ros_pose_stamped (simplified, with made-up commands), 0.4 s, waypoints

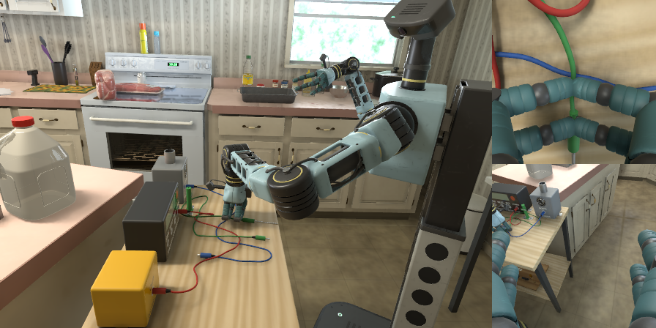R 464 -270 343, 60 72 -36, 76 -65 -4, 112, tips 19 -66 131, 19 66 131, -19 66 131, -19 -66 131. L 449 280 -2, 0 0 -100, 31 -95 0, 0, tips 19 5 109, 19 -7 109, -19 -5 105, -19 6 105. Base. Camera -5 1040 567, 45 -81 -39, -87 -50 4
right_pose: {position: {x: 0.4642, y: -0.2702, z: 0.3426}, orientation: {x: -0.753, y: -0.332, z: -0.509, w: 0.252}}
right_gripper: {position: 0.1117}
right_thumb: {thumb_x: 0.0186, thumb_y: -0.0658, thumb_z: 0.1312}
right_index: {index_x: 0.0186, index_y: 0.0657, index_z: 0.1312}
right_middle: {middle_x: -0.0186, middle_y: 0.0657, middle_z: 0.1312}
right_ring: {ring_x: -0.0186, ring_y: -0.0657, ring_z: 0.1312}
left_pose: {position: {x: 0.4491, y: 0.2799, z: -0.0016}, orientation: {x: 0.987, y: 0.159, z: -0.001, w: 0.002}}
left_gripper: {position: 0.0000}
left_thumb: {thumb_x: 0.0186, thumb_y: 0.0046, thumb_z: 0.1094}
left_index: {index_x: 0.0186, index_y: -0.0067, index_z: 0.1093}
left_middle: {middle_x: -0.0186, middle_y: -0.0047, middle_z: 0.1052}
left_ring: {ring_x: -0.0186, ring_y: 0.0055, ring_z: 0.1055}
base: {forward: 0.0000, left: 0.0000, turn_left: 0.000}

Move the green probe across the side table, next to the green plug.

right_pose: {position: {x: 0.4646, y: -0.2697, z: 0.3427}, orientation: {x: -0.754, y: -0.332, z: -0.508, w: 0.252}}
left_pose: {position: {x: 0.4491, y: 0.2805, z: -0.0030}, orientation: {x: 0.987, y: 0.158, z: 0.000, w: 0.001}}
left_gripper: {position: 0.0117}
left_thumb: {thumb_x: 0.0186, thumb_y: 0.0165, thumb_z: 0.1089}
left_index: {index_x: 0.0186, index_y: -0.0162, index_z: 0.1088}
left_middle: {middle_x: -0.0186, middle_y: -0.0163, middle_z: 0.1088}
left_ring: {ring_x: -0.0186, ring_y: 0.0168, ring_z: 0.1091}
base: {forward: 0.0001, left: 0.0001, turn_left: 0.000}
